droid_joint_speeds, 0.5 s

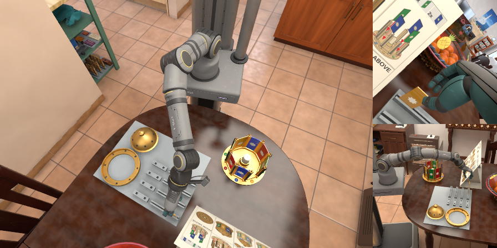R joints 20 63 44 65 -82 41 64, 694 11 159, 5 -2 -100, 96 -29 6, 18, tips 12 24 104, 17 55 106, 3 55 106. Torso joints 581. Base. Camera 776 93 918, -48 -13 -87, -22 97 -2

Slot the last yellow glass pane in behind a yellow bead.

[-0.01, 0.06, -0.01, -0.09, 0.02, -0.01, -0.06, 0.77, 0.000, 0.000, 0.000, 0.000, 0.000, 0.000, 0.000, 0.000, 0.000, 0.000, 0.000, 0.000, 0.000]
